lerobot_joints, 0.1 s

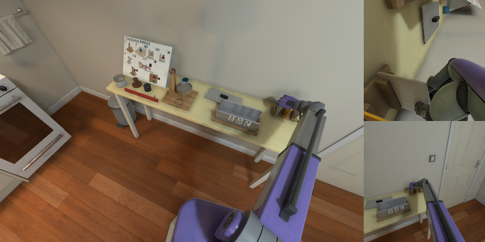R joints 26 81 272 57 -60 -142, 874 -251 79, 72 -16 -68, 22 98 0, 0, tips 15 42 122, 23 55 121, 6 55 123, -8 30 74, -17 30 65. Torso joints 646. Base. Head 16 53. Camera 28 190 818, 58 17 -80, 27 -96 0
{"j1.pos": 26.4, "j2.pos": 80.9, "j3.pos": 271.9, "j4.pos": 57.3, "j5.pos": -59.8, "j6.pos": -141.6, "grip.pos": 0, "thumb_x.pos": 15.1, "thumb_y.pos": 41.7, "thumb_z.pos": 121.7, "index_x.pos": 23.3, "index_y.pos": 55.0, "index_z.pos": 121.2, "middle_x.pos": 6.4, "middle_y.pos": 55.1, "middle_z.pos": 122.6, "ring_x.pos": -8.3, "ring_y.pos": 30.0, "ring_z.pos": 73.8, "little_x.pos": -16.7, "little_y.pos": 30.4, "little_z.pos": 64.8, "t1.pos": 645.9, "forward.pos": 0.0, "left.pos": 0.0, "turn_left.pos": 0.0, "pan.pos": 15.9, "tilt.pos": 53.0}

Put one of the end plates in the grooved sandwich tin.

{"j1.pos": 26.4, "j2.pos": 80.9, "j3.pos": 272.0, "j4.pos": 57.3, "j5.pos": -59.7, "j6.pos": -141.6, "grip.pos": 0, "thumb_x.pos": 17.2, "thumb_y.pos": 56.7, "thumb_z.pos": 115.1, "index_x.pos": 22.1, "index_y.pos": 48.9, "index_z.pos": 119.5, "middle_x.pos": 5.6, "middle_y.pos": 47.6, "middle_z.pos": 118.9, "ring_x.pos": -8.2, "ring_y.pos": 28.8, "ring_z.pos": 69.2, "little_x.pos": -15.5, "little_y.pos": 29.7, "little_z.pos": 60.6, "t1.pos": 645.9, "forward.pos": 0.0, "left.pos": 0.1, "turn_left.pos": 0.0, "pan.pos": 15.9, "tilt.pos": 53.0}
